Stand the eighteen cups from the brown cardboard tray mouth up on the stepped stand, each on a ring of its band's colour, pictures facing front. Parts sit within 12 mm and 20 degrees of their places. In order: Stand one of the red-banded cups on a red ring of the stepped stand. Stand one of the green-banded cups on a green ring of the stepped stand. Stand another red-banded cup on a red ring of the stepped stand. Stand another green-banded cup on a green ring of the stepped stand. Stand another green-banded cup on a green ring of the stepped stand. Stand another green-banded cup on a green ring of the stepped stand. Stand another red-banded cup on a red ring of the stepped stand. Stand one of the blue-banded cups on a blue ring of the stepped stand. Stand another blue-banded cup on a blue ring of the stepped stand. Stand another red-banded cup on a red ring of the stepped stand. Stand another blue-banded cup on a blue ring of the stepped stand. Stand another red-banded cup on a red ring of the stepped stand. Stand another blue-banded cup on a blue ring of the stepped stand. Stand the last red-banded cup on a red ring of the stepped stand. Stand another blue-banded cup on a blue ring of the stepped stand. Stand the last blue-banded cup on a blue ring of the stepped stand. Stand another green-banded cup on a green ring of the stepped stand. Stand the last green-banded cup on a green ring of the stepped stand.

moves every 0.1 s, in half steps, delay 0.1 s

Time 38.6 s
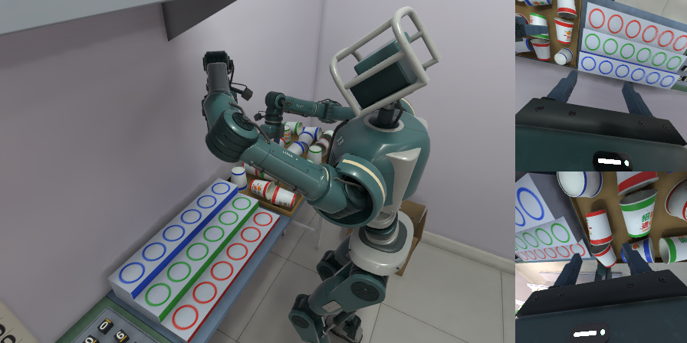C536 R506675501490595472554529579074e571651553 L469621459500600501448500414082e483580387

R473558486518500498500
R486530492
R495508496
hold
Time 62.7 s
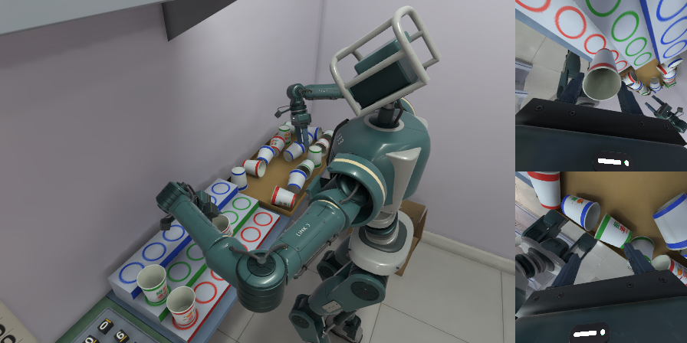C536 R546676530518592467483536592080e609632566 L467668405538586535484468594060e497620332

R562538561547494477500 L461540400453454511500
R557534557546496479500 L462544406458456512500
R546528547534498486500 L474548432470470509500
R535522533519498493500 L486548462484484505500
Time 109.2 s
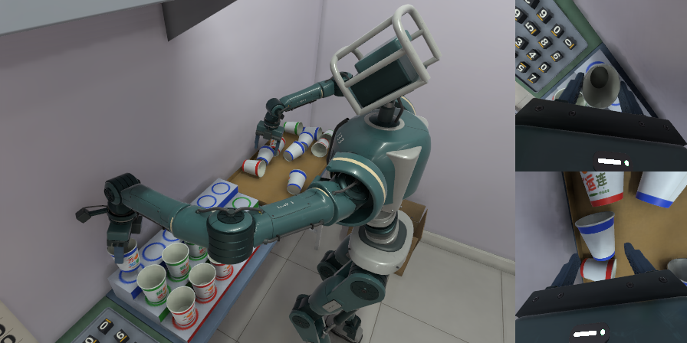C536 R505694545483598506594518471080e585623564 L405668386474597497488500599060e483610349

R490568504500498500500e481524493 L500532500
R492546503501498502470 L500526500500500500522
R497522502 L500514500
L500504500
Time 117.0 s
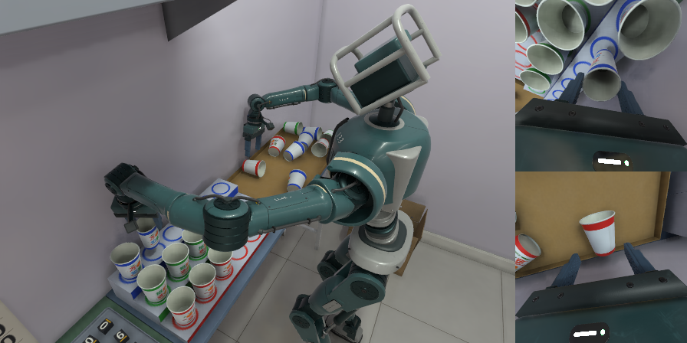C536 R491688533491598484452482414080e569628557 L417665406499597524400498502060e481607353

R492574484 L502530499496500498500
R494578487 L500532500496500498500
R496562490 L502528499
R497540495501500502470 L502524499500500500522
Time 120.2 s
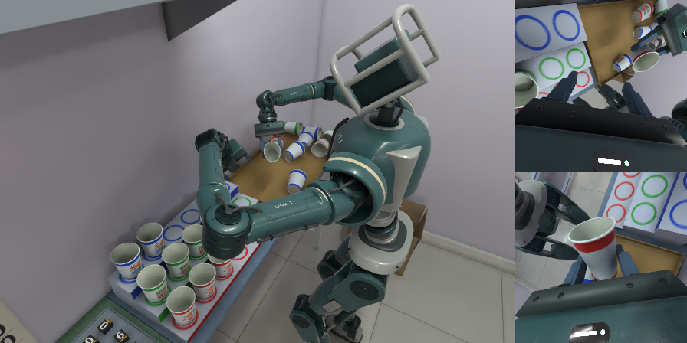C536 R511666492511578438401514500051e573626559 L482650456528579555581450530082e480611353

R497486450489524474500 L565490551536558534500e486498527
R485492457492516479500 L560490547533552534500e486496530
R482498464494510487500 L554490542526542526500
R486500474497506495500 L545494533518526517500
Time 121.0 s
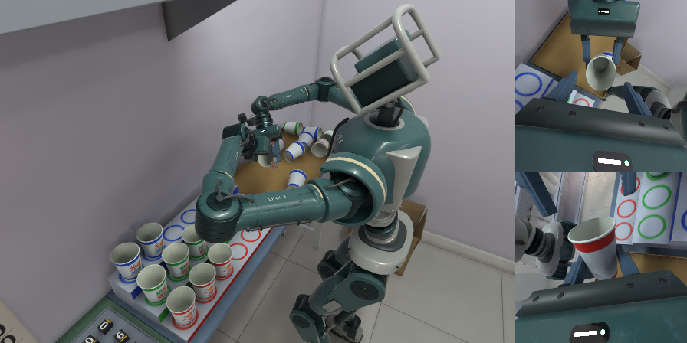C536 R508663479515569429407534514051e566625555 L500647471535571562594478472082e476611363

L505512508498500501500
L509522518497500502500
L513528525496500500500
L515530524496500500500
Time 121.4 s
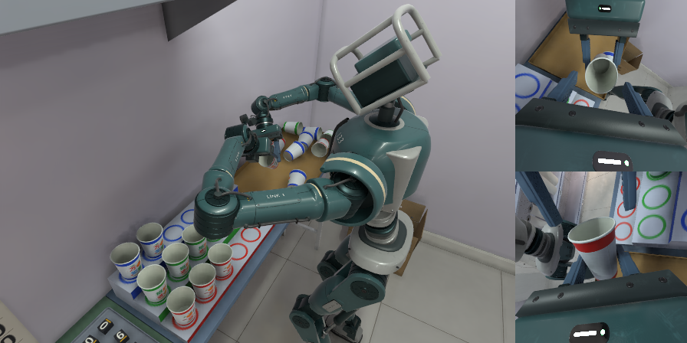C536 R508663479515569429407534514051e566625555 L502651473534572561594479473082e475611365

L513528520498500501500
L510520515501500502476
L505510508
hold
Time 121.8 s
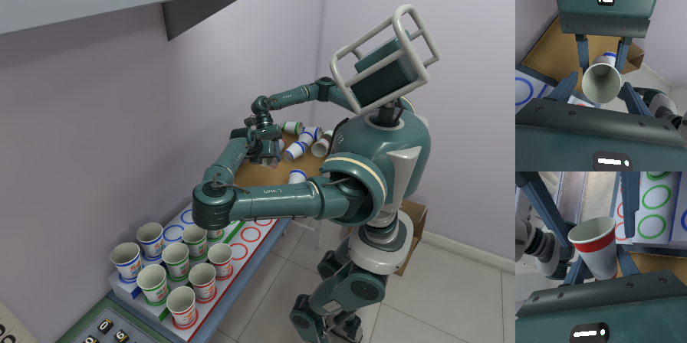C536 R508663479515569429407534514051e566625555 L504656478534573560594479473076e473612371

hold
hold
hold
R500500500500500500523
hold
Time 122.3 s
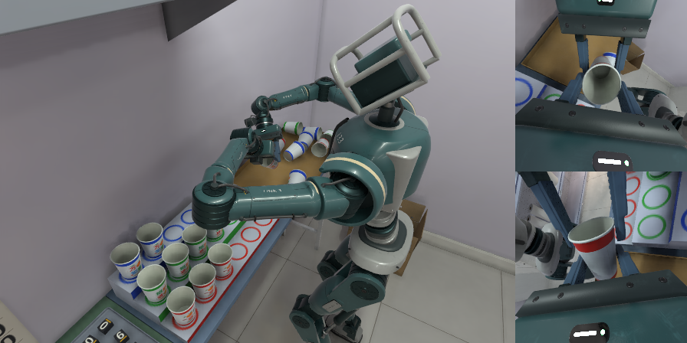C536 R508663479515569429407534514050e566625555 L504656478534573560594479473059e472612372

hold
hold
hold
hold
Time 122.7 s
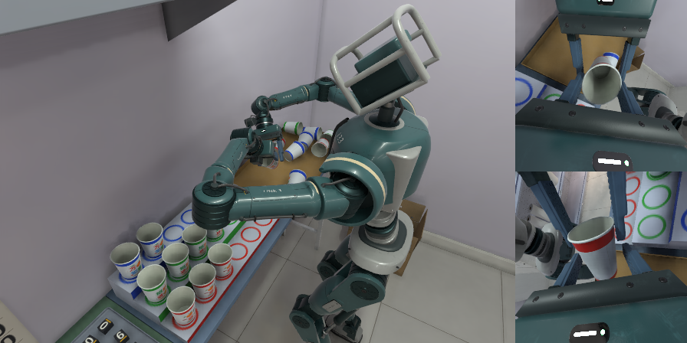C536 R508663479515569429407534514074e566625556 L504656478534573560594479473059e473612371

R499498503 L498498497
R497486514 L488482481
R497478525503500501506 L478468457496500500500
R514496538510500501500 L463488422480492503500e524488440
R533522545519500500500 L454520392465484505500e531488433
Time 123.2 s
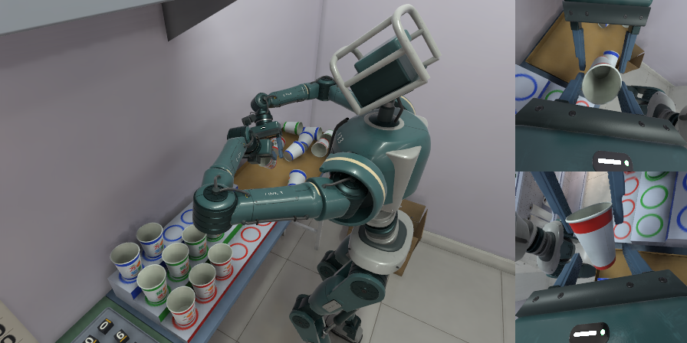C536 R508661482515570430407534514074e567624556 L502652473534573559594479473060e474611367

R546544544535500499500 L452544382456478509500e532492438
R552558538549498500500 L450558378451474512500
R553564533555498501500 L450564378450472515500
R553566533557498500500 L449568376450472517500
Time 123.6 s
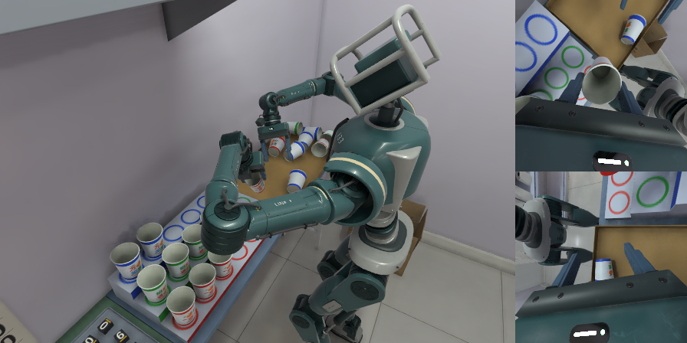C536 R517669491515585449407529522080e573620559 L491660449521590539598480495059e481610353

R550560530552498500500 L451568380451470519500
R543554527547500499500 L454566389456472520500
R537544522533500500500 L467564421469480515500
R528532515519500500500 L481558455482490509500e503508493
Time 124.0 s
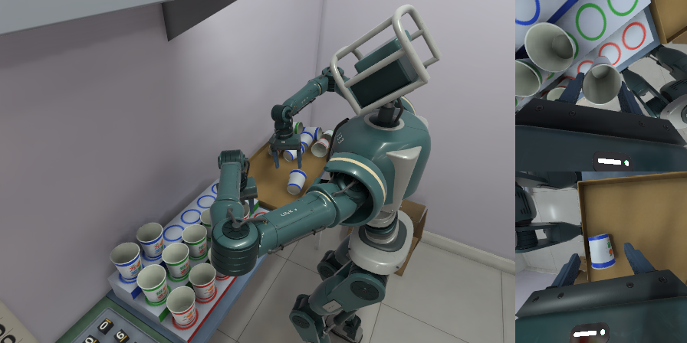C536 R528683498515598485407519531080e572615558 L481674423503600509598495521059e485614344

R515516509507500500500 L493536481492496505500
hold
R502500499
hold
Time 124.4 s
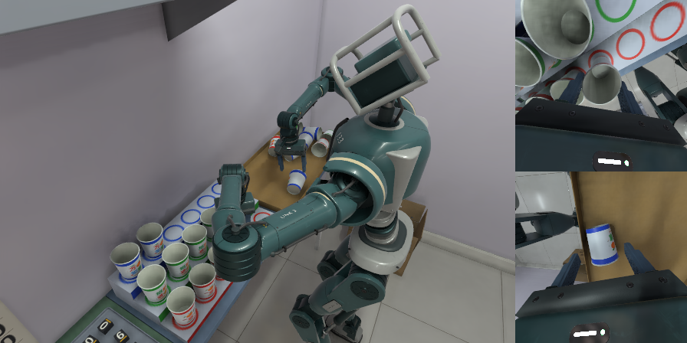C536 R532687500514599494407516532080e573615559 L478682417499600501597501526059e486615343

hold
hold
R503528498501498497500 L500512500
R510558496 L498526501499500498500
R513574494499500498500 L498534501500502496500
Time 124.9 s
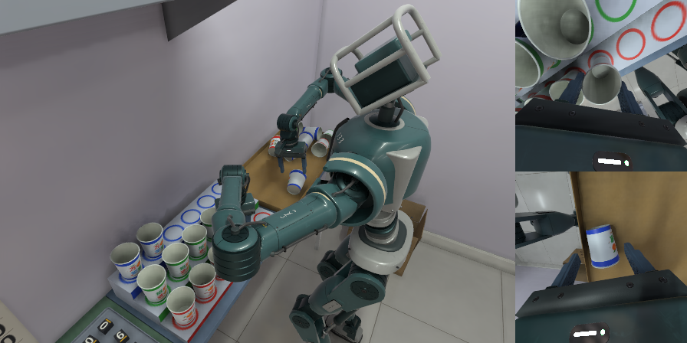C536 R532691499516599494406517531080e572616558 L478684417499600501597501525059e486616344

R514576496 L500534500
R511562498 L502530499
R508542497500500500470e492514495 L499526498500500500523
R503520498e496506498 L500514500
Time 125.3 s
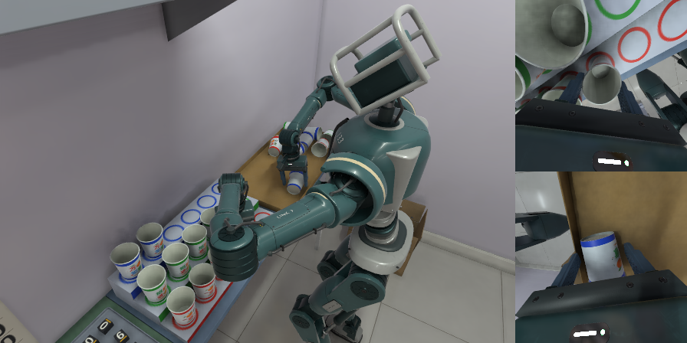C536 R535706499516598493407518531080e570625558 L478691417501600500597499525059e485617345

Re500504500
hold
hold
hold
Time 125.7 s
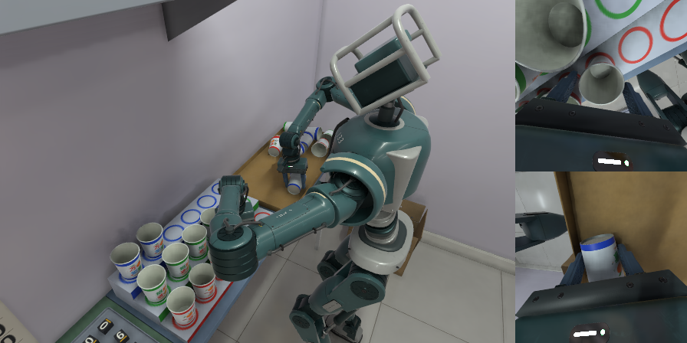C536 R535707498516598493407517531057e570626558 L478692417501600500597499525082e484618345

R498496501 L500498500
R496472500 L500482500
R489446502498496501500 L498462501499502498500
R482426497496482505500 L501444502503510493500
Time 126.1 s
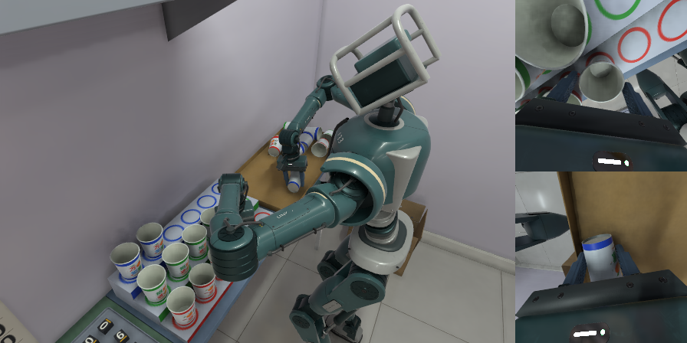C536 R534703499516598493407517531052e570625558 L478690417501600500597499524082e485617345

R475420494494464509500 L501430506507520489500
R475436490492444514500 L507428519514534484500
R477456486490428518500e503478501 L512434538519544478500
R478466483489420521500e499482498 L515444554524546478500e485480526
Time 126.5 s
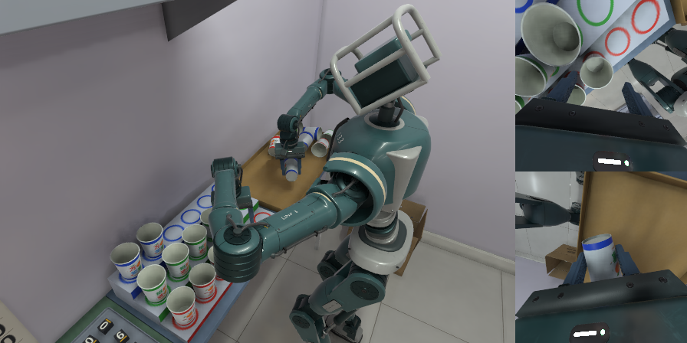C536 R530688497510599493400510498051e571617558 L480675420511599507599489504082e486615343

R475468483492420521500 L518454562525546480500e480478532
R474468481495420522500 L519462568528546480500
R473468479497418521500 L520468573531544481500
R473470479499420522500 L519472575534542483500
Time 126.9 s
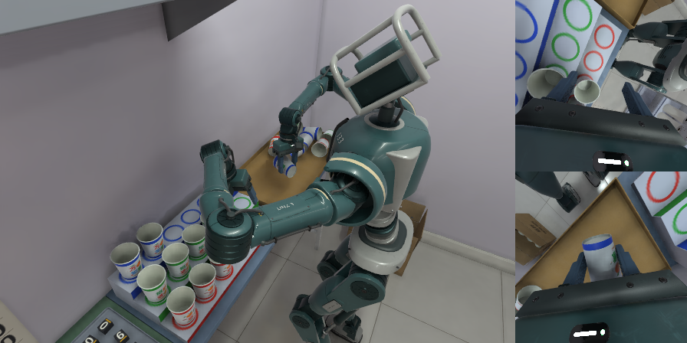C536 R524681493498600490419493441051e571614558 L484665434531593518591476467082e482611350

R473472479500420523500 L519474575535542485500
R473472479503418524500e495486496 L520474577538542488500
R473472479506420525500 L520474577540540489500
R475470478509422525500 L521474574542538488500e479514546
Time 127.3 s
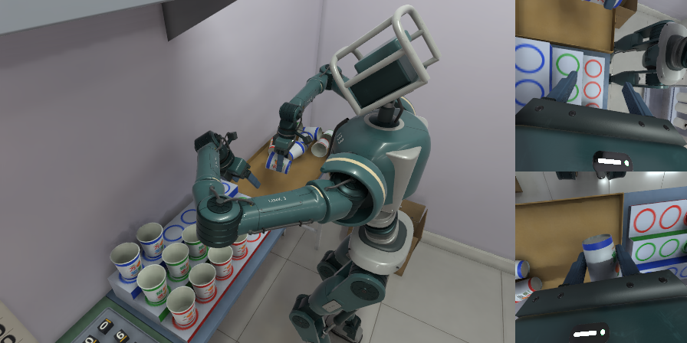C536 R518675489488599488469485406051e569613556 L488659451548583529573481434082e476613360

R473470476510420524500 L521474574543536490500e480516548
R473472479511422526500 L519474571542532492500e483518548
R473472479513428525500 L515478566538526493500
R475470478512448519500 L512482554527516495500
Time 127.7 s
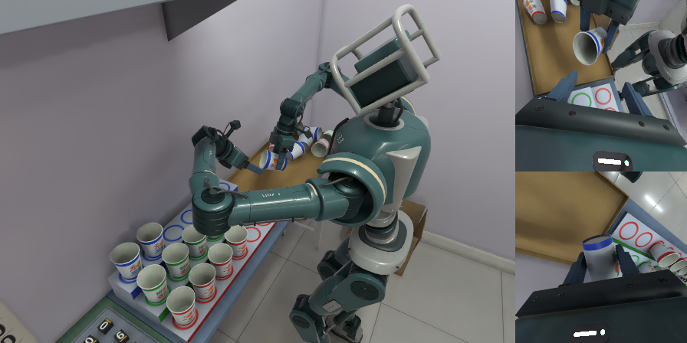C536 R512668484476596486529493405051e567610555 L492654467562568538552500414082e472616371

R475470478507468512500 L510486539517510497500
R484482486503484505500 L506492520
L501498509503500501500
R500500500
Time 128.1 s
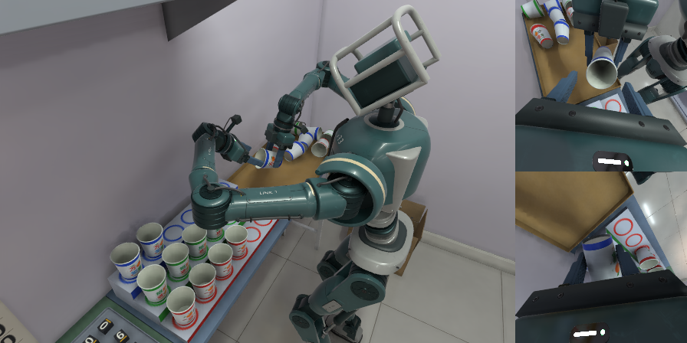C536 R508663480472595485550501413051e564608552 L494651474566563540546508412082e470619378

hold
R500500500500500500500 L502502499
R500500500 L510508501498500501500
L519516504498500504500
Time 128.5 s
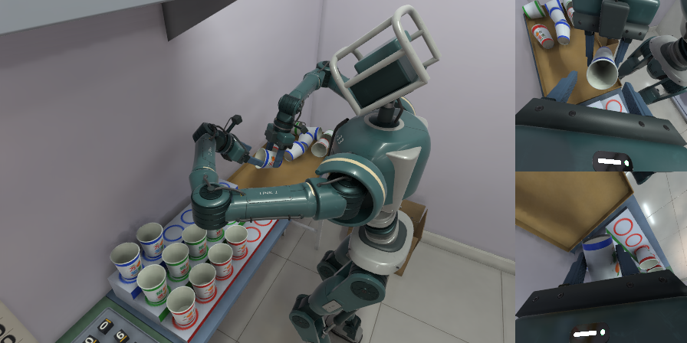C536 R508663480472595485550501413051e564608552 L494651474566563541546509412082e470619378

L525524510
L526526515
L522524512500498500500
L518518510500498500476
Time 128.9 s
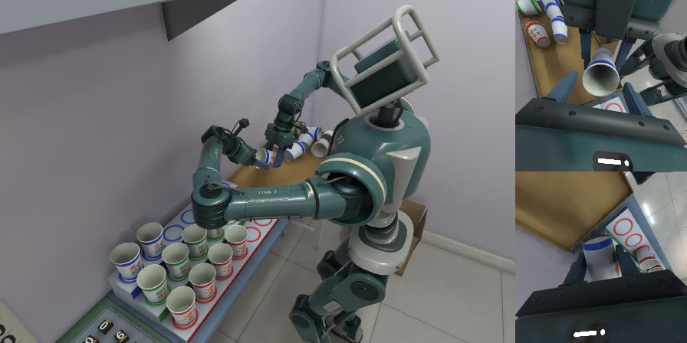C536 R508663480472595485550501413051e564608552 L499657476565564541546509412082e470620380

L510508505
hold
hold
hold
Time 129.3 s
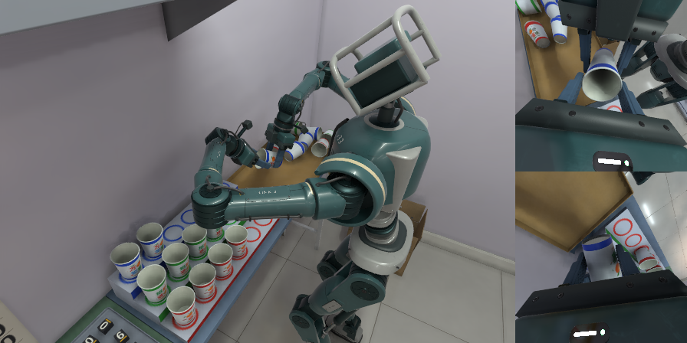C536 R508663480473595485550500413051e564608552 L501658477565564541547509412061e470621380

hold
R498500501500500500524
hold
hold
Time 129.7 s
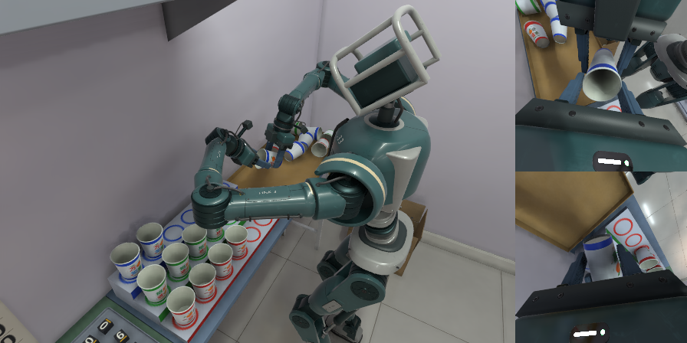C536 R508663480472595485550501413060e564608552 L501658477565564541547509412060e470621380

hold
hold
hold
R503496501 L497498499
R509472504 L489490493
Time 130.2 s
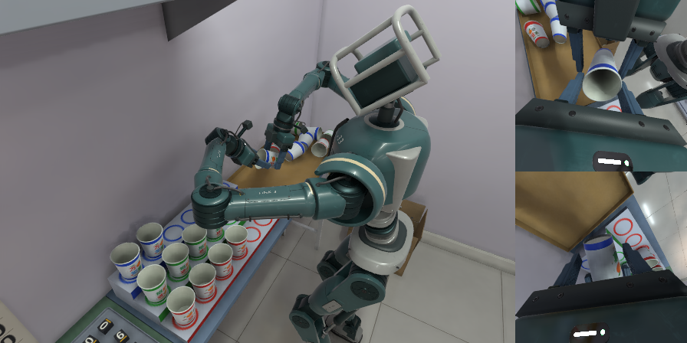C536 R508663480473595485550500413074e564608552 L501658477565564541547509412060e470621380

R516448514497506499500 L476478484498500501500
R521444541491528494500 L456474471496500505500
R522460569483550487500 L440478457490498511500
R516492586478564483500e574508539 L427490447481496519500e508466476
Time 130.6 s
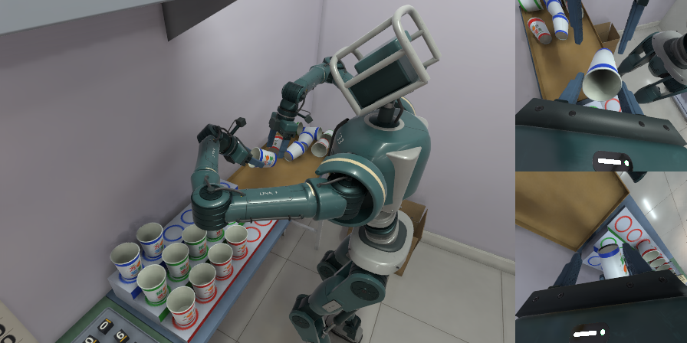C536 R512653486473595484537495407074e570605555 L494654472563567540547508412060e470619378

R512522594477570482500e572520535 L420500439474494526500e510460482
R507538595478572481500e565528528 L417506439470492528500e508464483
R506542593480572479500e556530522 L416510437470490531500
R503542592480572479500e550526516 L415512435471490532500
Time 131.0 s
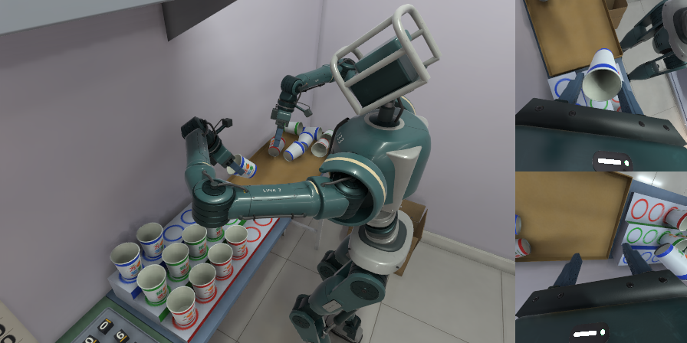C536 R514658507477595481483477404074e586609563 L477654459547584528551501414060e472612373

R505544594481572477500 L415512433472490531500
R505544591481572477500 L416510434472490531500
R503544592483574477500 L415510435474490533500
R505544591483572477500 L416510437474490533500
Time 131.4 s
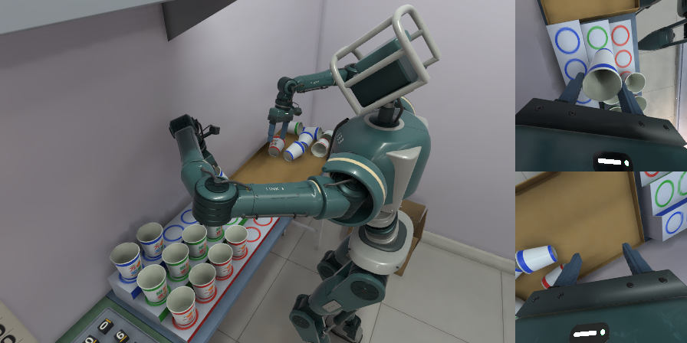C536 R515668527482596477432471433074e596615565 L458656445523596513558497419060e474607370

R506544593485572476500 L414510434474488533500e506482494
R505544594485572476500 L414510434475488535500
R502544591487572475500 L416510437477490535500
R503544592487572475500e493510500 L421514441480490532500
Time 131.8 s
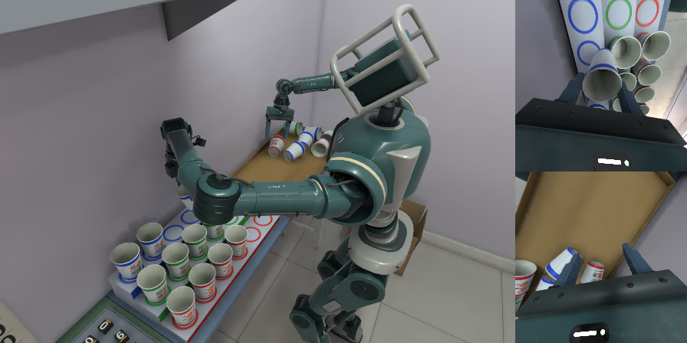C536 R517677548486595474403481483074e600619566 L439658431498600495566498425060e475604368

R504540585490566476500e487506499 L432518448484492527500
R503534573493550481500e485508498 L458526467489496516500
R504528559494534487500e485508498 L480532484495498508500
R501514535497516495500 L495524496
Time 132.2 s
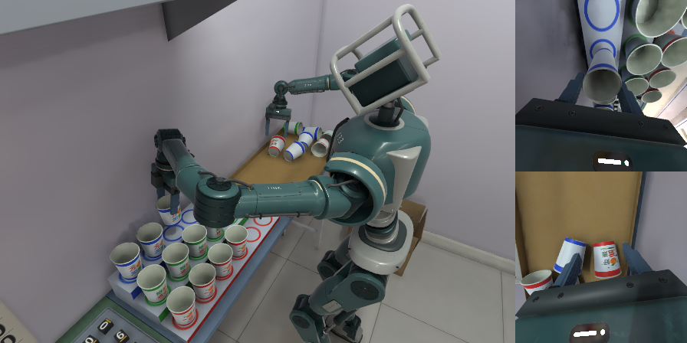C536 R517686565490595471404498527074e597621566 L427663422483597485570501428060e475605366

hold
R500498500503500501500
hold
hold
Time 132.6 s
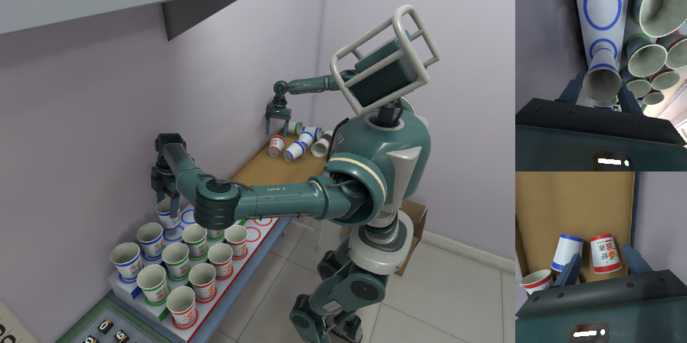C536 R518687568490595471405499532074e596622566 L427665421482597484570501428060e475606366

R500528496 L498512501
R499558494501498502500 L498524501
R500576496501496502500 L498532501497502499500
R500576500 L500534500
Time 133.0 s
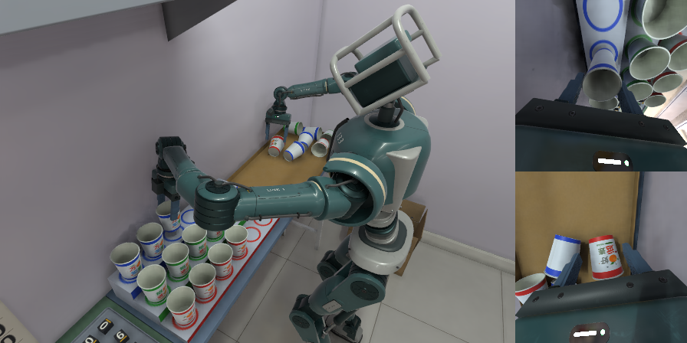C536 R517695567489595472405498531074e595624566 L427668421482597484570501428060e475607366

R502564499 L500532500
R500542500503500501476 L500526500500500500522
R500520500 L500514500
L500504500
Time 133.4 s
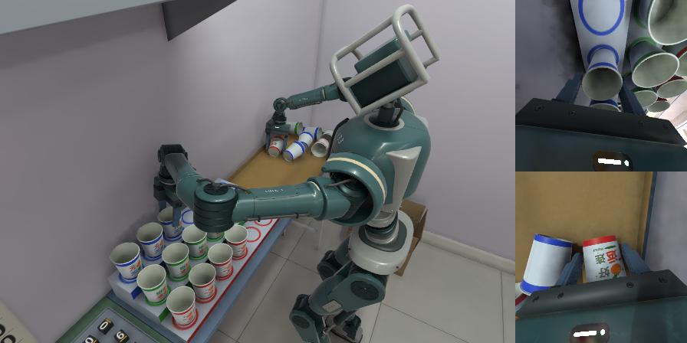C536 R517707567489596473405498530067e593630565 L427674421483597483569500428070e474610367

hold
hold
hold
R500496500 L500496500
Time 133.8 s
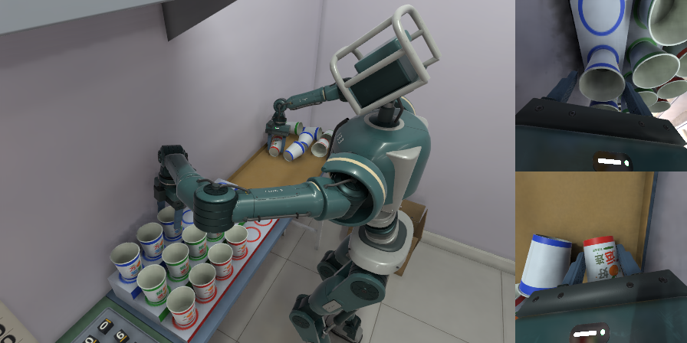C536 R517707567489596473405498530054e593630565 L427674422482597483569500428082e474610367

R500472500 L500478500
R500442496500498500500 L503458505502500499500
R499418479501484506500 L522444519506500491500
R498412459504464514500 L545442538512502481500e502474511
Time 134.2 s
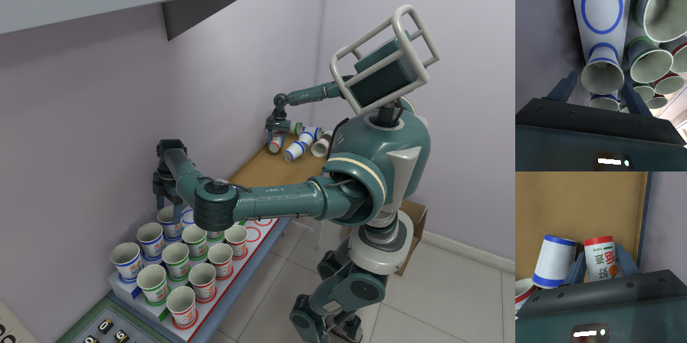C536 R517699566489596473404497528052e594627566 L427668422484597485569500428082e474609367

R500428439508444521500 L567454557517504471500
R499448430513430525500e520480502 L582470571521506466500
R498464426514426526500e517484501 L588482577524506464500
R498468421514426526500e507488500 L589488579524504464500
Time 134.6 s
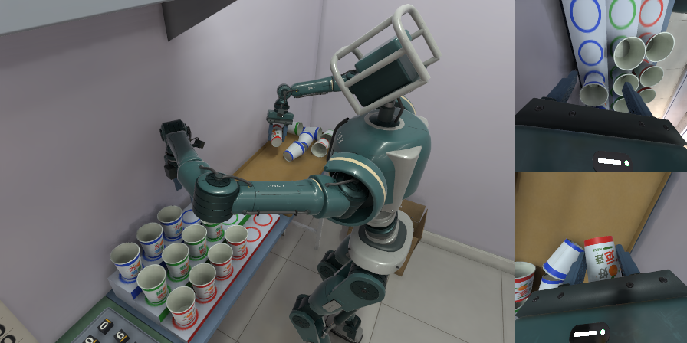C536 R517684553485596475403480483052e600622566 L443659436505600498566496425082e474605370

R500472420516426525500 L590490580524504464500
R498472421516424525500 L590488580526506462500
R497474419516424525500 L592488579527506464500
R496474418519424526500 L592486579527504464500
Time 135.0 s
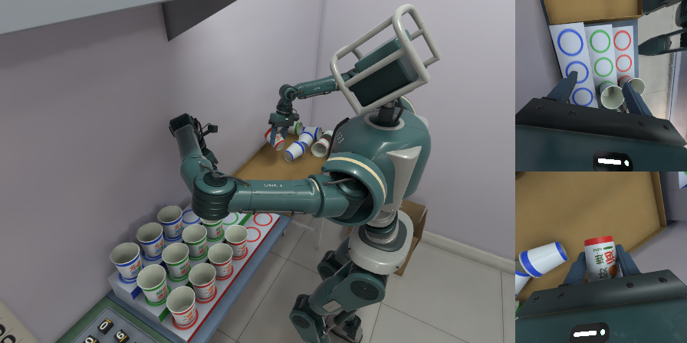C536 R517678535480595477434470432052e601620566 L463656453532593516561492421082e473608374

R498474418520426525500 L589486579527504464500e492522524
R500472420522426524500e473482495 L589486579527504464500e493522526
R498472418522426524500 L589484579528504466500e492528529
R497474419523426521500 L588484577528504466500e492536529
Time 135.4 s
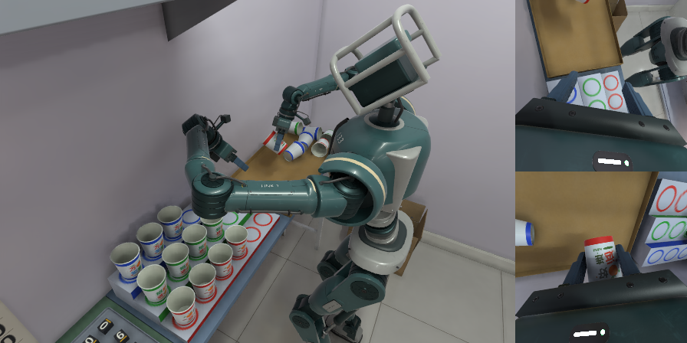C536 R516672517474594480488476404052e597618566 L482653470555577531556493418082e471612380

R498474421524428520500 L582484574526502467500e493540530
R499474423524432520500 L577486570526502470500e495540529
R500478432517450515500 L560490554518500479500
R500480443511468510500 L543492539511500488500
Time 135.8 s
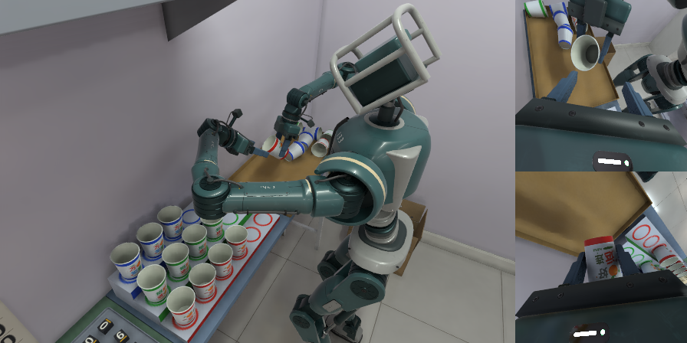C536 R516666500469594482540496409052e587613564 L500650485571556542553496415082e469620387

R500490467505486504500 L523496521
hold
hold
hold
